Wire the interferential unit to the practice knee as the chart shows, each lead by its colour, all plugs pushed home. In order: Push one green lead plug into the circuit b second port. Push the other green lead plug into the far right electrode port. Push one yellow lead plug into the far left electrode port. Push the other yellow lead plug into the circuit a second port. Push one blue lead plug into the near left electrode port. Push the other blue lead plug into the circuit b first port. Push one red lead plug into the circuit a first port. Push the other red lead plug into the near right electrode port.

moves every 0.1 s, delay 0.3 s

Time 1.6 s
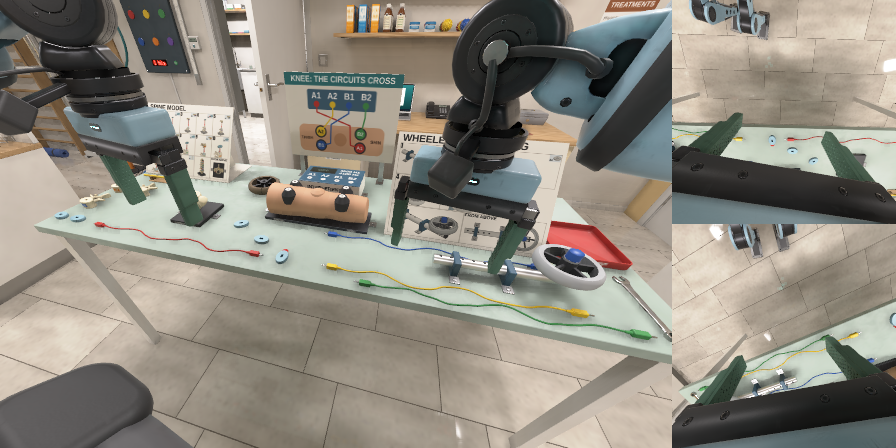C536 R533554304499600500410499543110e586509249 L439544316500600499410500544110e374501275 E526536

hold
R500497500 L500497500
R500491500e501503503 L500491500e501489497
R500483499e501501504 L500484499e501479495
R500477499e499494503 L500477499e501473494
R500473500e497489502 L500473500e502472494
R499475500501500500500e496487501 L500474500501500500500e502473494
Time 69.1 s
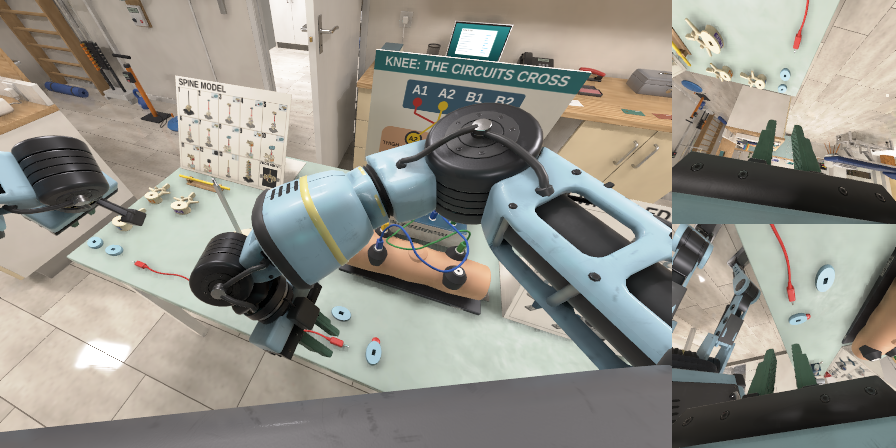C550 R497607272558579479534500594023e535535299 L373586324434570525464500407023e365526250 E495550

R500523512 L501552502
R500519507500499500500 L501541501500501499500
R500514502 L501529501
R500508500 L500515500
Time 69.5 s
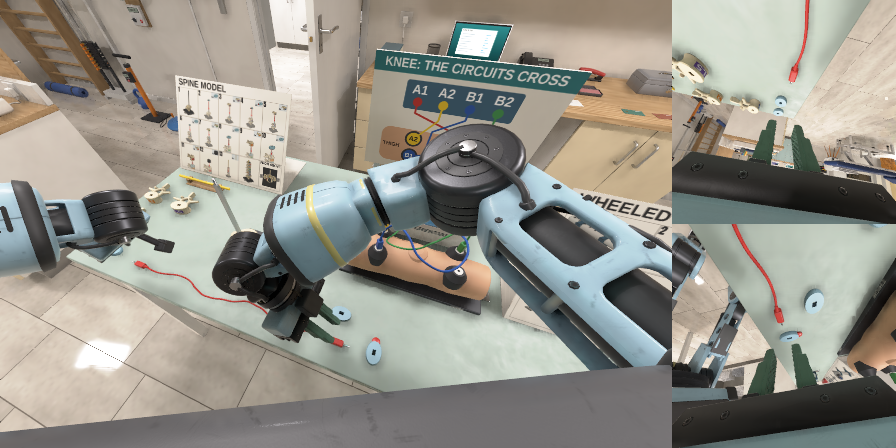C550 R498617280558579479534500594023e536541299 L373612325434570525464500407023e368534256 E495550

R500504500 L500506500
hold
hold
hold
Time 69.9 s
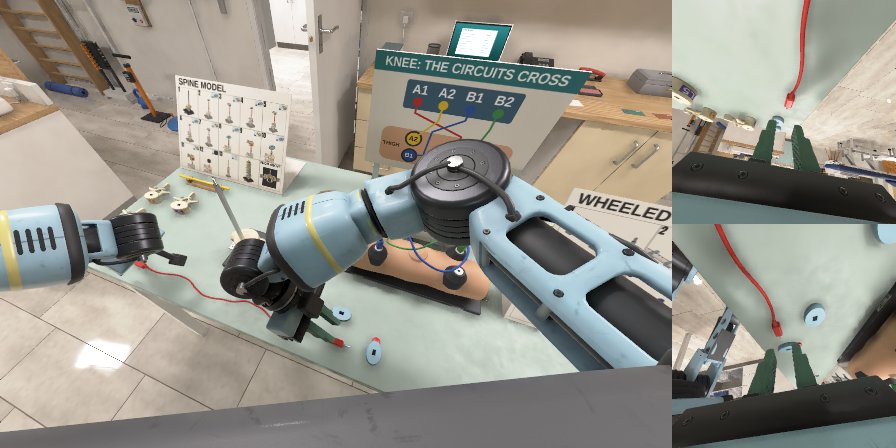C550 R498623281558579479533500594023e535545298 L373623326434571526464500407023e371540260 E495550

R500504498 L499505500
R501510497 L498511500500499500500
R501515496500501500500 L498516499499498500500
R501517497 L498518500
R501517498 L498518500500499500500
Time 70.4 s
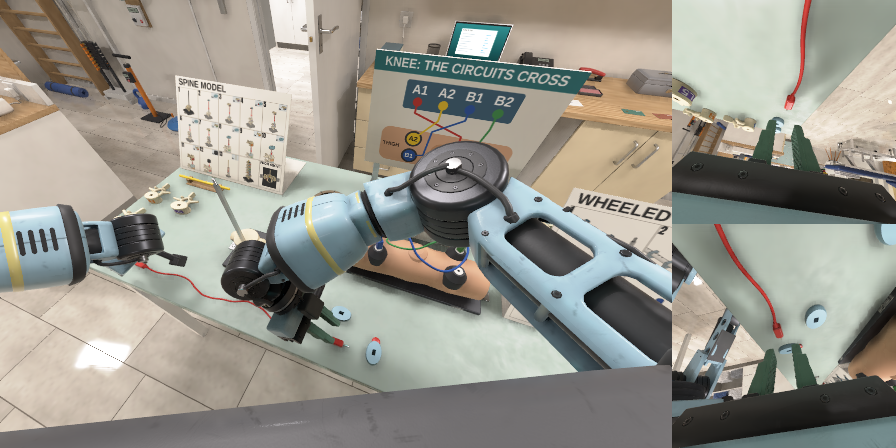C550 R497624281558579479533500594023e535545298 L373624326434571526464500407023e371541260 E495550

R500515499 L499515500
R500511500 L500511500
R500508500 L500507500
R500504500501500500500 L500504500
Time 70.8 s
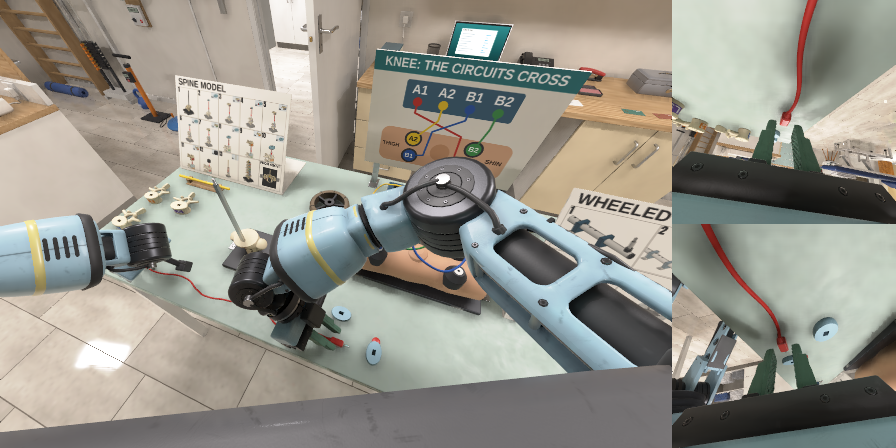C550 R498631280558579479534500594023e534550297 L372632326434571524466500406023e373545262 E495550

R500502500 L500502500
hold
hold
R500500500500500500477 L500500500500500500477
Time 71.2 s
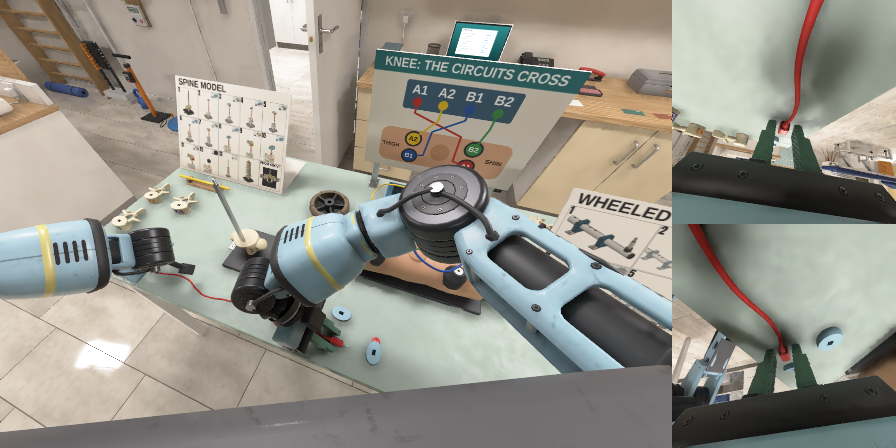C550 R498634280558579480534500594023e533552297 L372634326434571524466500406023e374547263 E495550

hold
hold
hold
hold
hold
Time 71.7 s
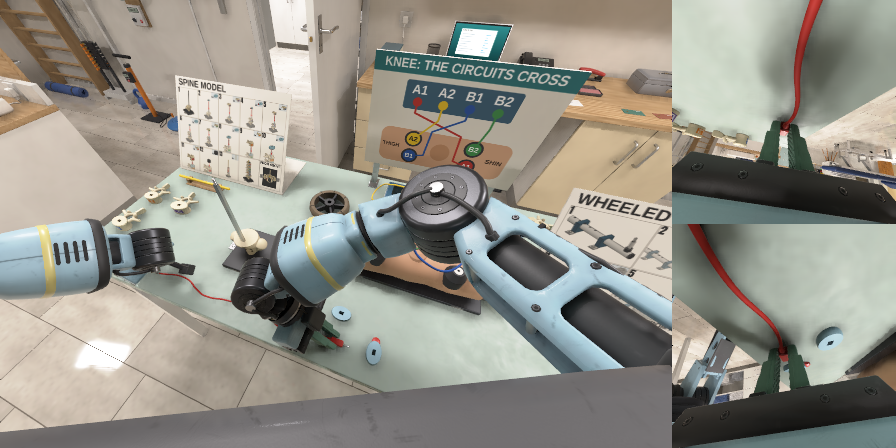C550 R498634280558579480534500594012e533552297 L372634325434571524466500406012e374547263 E495550

R505493504500500502500 L504493490500499497500
R511484507501500503500 L509485479500497494500
R517474510502500504500 L515476470501496490500
R521469511502500505500 L520469467501495488500e480481472
R522466510502501507500 L527464473500495486500
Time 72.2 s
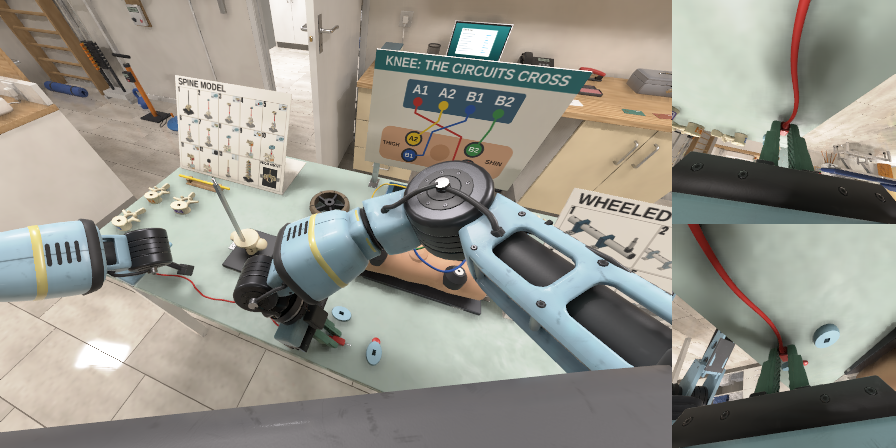C550 R499632281557580480534500594012e535551297 L373632323436573523467501406012e373546261 E495550

R523467507503501508500 L533461484499495486500
R523466506503500508500 L537459492500494486500
R523466505503500508500e541469500 L538459496500494486500
R523466504503501508500 L538459497500495486500
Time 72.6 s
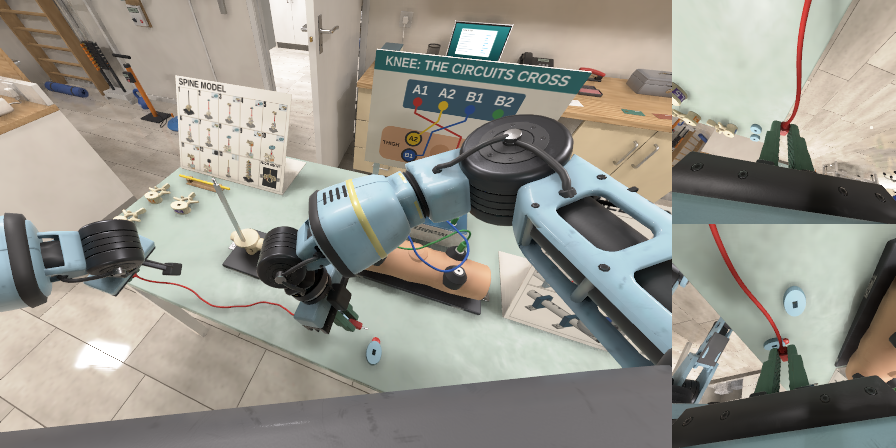C550 R508619285549586483534499594012e548540302 L383619311449583520474508404012e365539250 E495550

R523465504504501509500 L539458498500495485500
R523466504504500509500 L540459498500495486500
R523465504503500509500 L540459498500494486500e505482507
R523465504503501509500 L541461499500494486500
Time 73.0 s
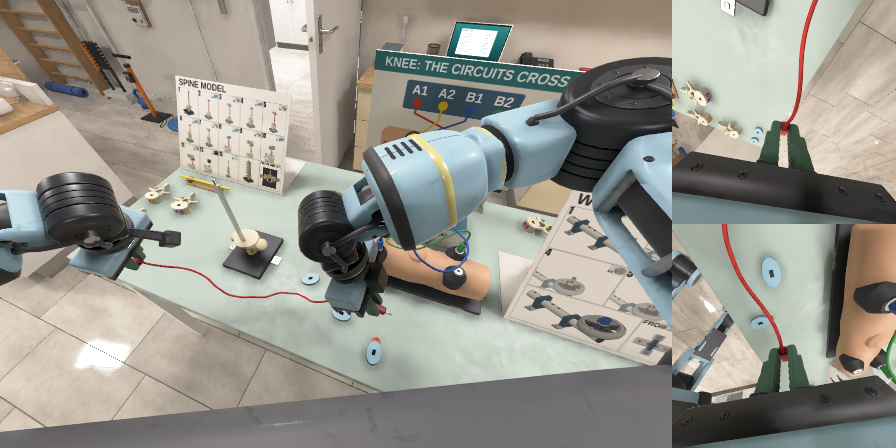C550 R518604287537592487535499594012e567527303 L399601309465592518484513402012e364533248 E495550

R523465504503501509500 L542462502500494485500
R523466504503500508500 L545465506500495485500
R523466504504500509500e543487474 L548468509501495484500
R525467504504500509500e546490470 L549475513501495485500
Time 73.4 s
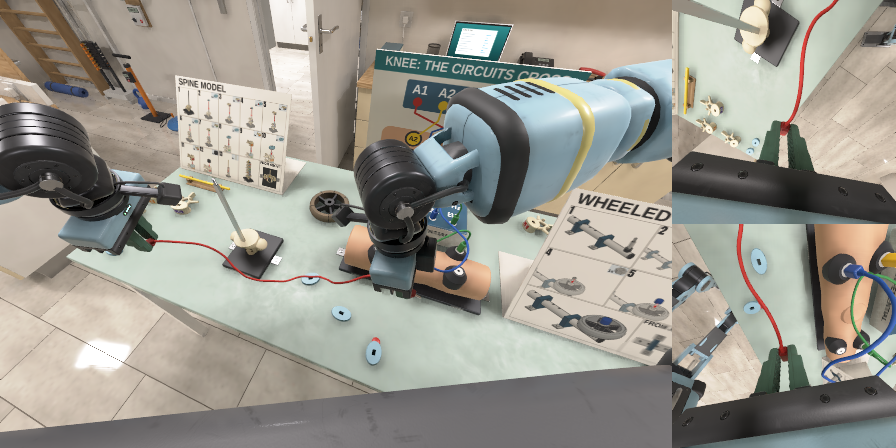C550 R528589289523597493536498593012e588518297 L417584309484597516496516401012e366526251 E495550

R527468503504501510500e545496467 L551479517501494485500e521490522
R529470503504501511500e546503463 L553485521500494485500e523493525
R530473503504500511500e545508460 L552490525501495486500e524498526
R533476502504500512500e545515455 L551498528501496487500e526503527
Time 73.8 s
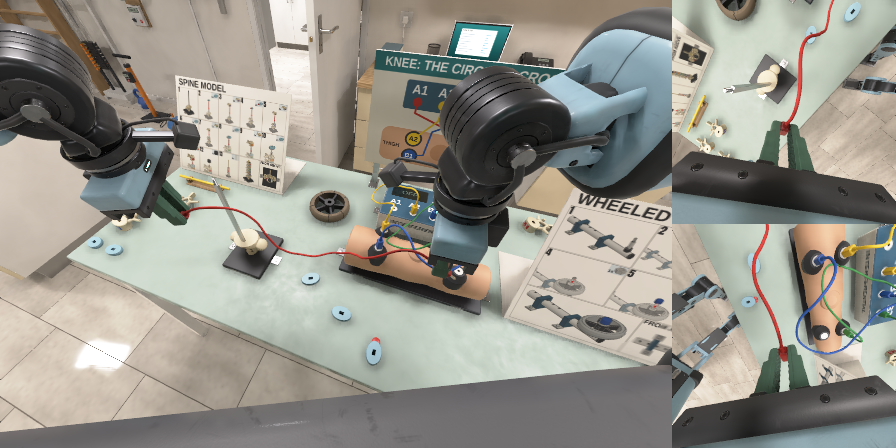C550 R539574291510600499536498593012e607512286 L438571314505598517508516402012e372521258 E495550

R535481501505500513500e542521451 L549502530501496488500e527506527
R538488500506501513500 L548506531501496488500e529507526
R539495499505501513500 L547509532501496489500e530512524
R539502497505500513500 L546511533501496489500e531514523
